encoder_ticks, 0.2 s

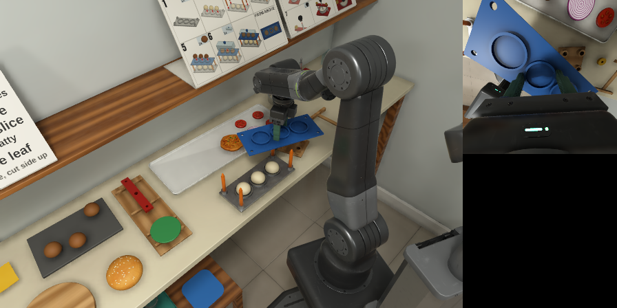R joints -10 22 92 0 65 -36, 492 13 173, 2 1 -100, 73 -69 1, 65. Torso joints 440. Base. Camera -302 415 935, 69 -19 -70, -32 -95 -5
1931,2295,3097,2052,2785,1633,65,440,0,0,2048

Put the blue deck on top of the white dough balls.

1863,2272,3124,2055,2787,1598,56,440,0,0,2048
